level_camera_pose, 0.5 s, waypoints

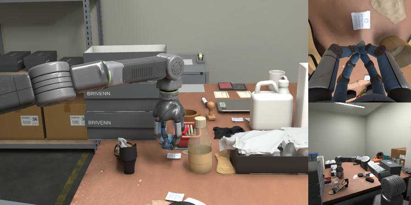R 36 505 1162, 0 100 0, 55 0 -84, 11, tips 0 -14 146, 11 0 145, 0 13 146, -12 0 146. Camera 578, -1 30 95, 100 3 0
R509626540500600500555500416011t500500500i500500500m500500500r500500500

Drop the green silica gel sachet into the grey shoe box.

R507619545503600503549501413012t500499500i501500501m499500500
